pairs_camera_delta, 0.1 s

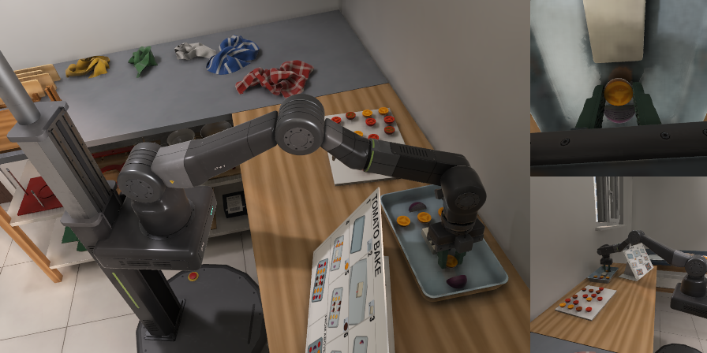R 449 204 1001, 15 78 60, 97 -23 5, 31. Base. Camera 938, -13 -70 -71

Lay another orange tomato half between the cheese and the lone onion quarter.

position x=+1 y=+5 z=+6 rotation rx=+0.0 ry=-0.1 rz=+0.0 grip=+15 | base forward=+0 left=+0 turn_left=+0.0
